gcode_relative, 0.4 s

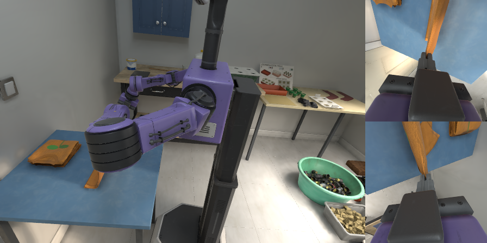R 479 -121 981, 40 6 -91, 90 13 41, 3. L 428 221 979, 40 5 -91, -91 -13 -40, 4. Base. Camera 59 788 1507, 8 -87 -49, -99 -14 9

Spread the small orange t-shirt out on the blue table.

T1 G91 G1 X-27.2 Y-3.4 Z-25.9 A-0.4 B1.2 C-0.1 S0.0
T2 G91 G1 X-26.7 Y-4.7 Z-25.4 A-0.1 B1.5 C0.4 S0.0
